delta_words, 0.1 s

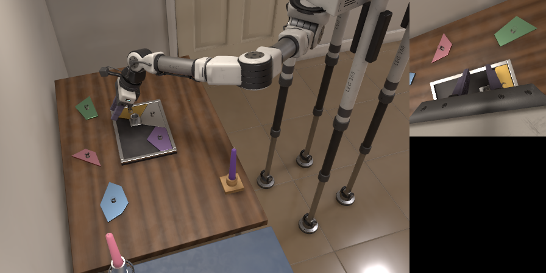R -306 949 1011, -49 87 -10, -20 0 98, 36. Base. Camera 1030, 0 73 69, 100 0 0

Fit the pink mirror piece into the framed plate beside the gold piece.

R left 35 down 1 near 59 ccw 17 tipleft 1 B500500500
